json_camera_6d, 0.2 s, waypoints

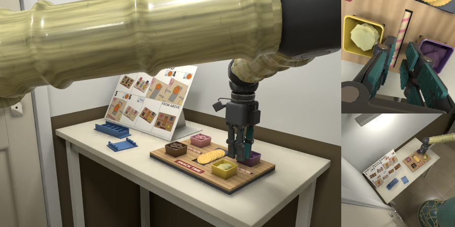R 195 109 888, 0 96 27, 74 -18 64, 19. Base. Camera 417, 0 -96 -27
{"arm": {"position": [0.195, 0.109, 0.888], "rotation": [-0.668, -0.204, 0.716, 0.744, -0.185, 0.642], "gripper": 0.019}, "base": [0.000, 0.000, 0.000]}

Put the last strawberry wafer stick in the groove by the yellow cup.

{"arm": {"position": [0.200, 0.069, 0.855], "rotation": [-0.668, -0.210, 0.714, 0.744, -0.177, 0.644], "gripper": 0.040}, "base": [0.000, 0.000, 0.000]}
